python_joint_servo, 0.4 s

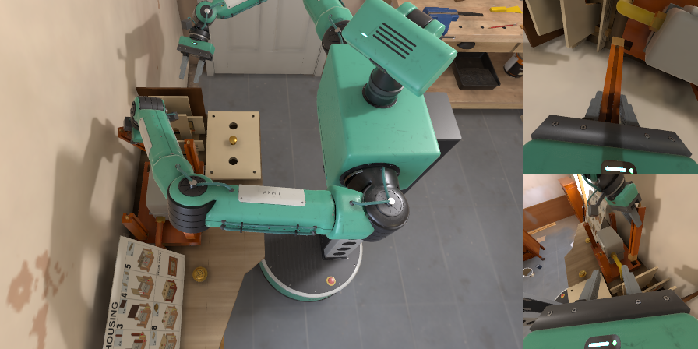R joints 59 79 -68 109 -48 47 -65, 545 -311 365, 27 80 -53, 95 -32 0, 41. L joints 97 1 -111 72 -103 55 -92, 719 -122 304, 45 -17 -88, -9 97 -23, 31. Torso joints 859. Base. Camera 372 506 1283, -6 -44 -90, -100 3 5
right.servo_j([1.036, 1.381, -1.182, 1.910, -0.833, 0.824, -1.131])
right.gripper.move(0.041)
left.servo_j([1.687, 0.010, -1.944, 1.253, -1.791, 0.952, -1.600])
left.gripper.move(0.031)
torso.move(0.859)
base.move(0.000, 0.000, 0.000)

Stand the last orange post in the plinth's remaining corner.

right.servo_j([1.036, 1.380, -1.182, 1.912, -0.835, 0.823, -1.128])
left.servo_j([1.618, -0.093, -2.023, 1.154, -1.887, 0.930, -1.628])
left.gripper.move(0.000)
